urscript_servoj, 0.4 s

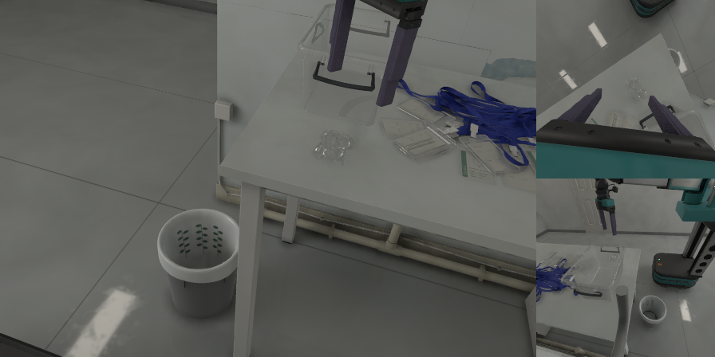R joints -42 97 289 0 -97 -7, 648 533 923, 0 0 -100, -76 65 0, 109. Torso joints 574. Camera 680 -105 1230, -19 74 -64, 95 31 7
servoj([-0.7281, 1.6906, 0.289, -0.0018, -1.6959, -0.1302])
rq_move(38)
set_torso([0.574])

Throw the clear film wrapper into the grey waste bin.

servoj([-0.7618, 1.6412, 0.292, 0.0013, -1.6404, -0.4077])
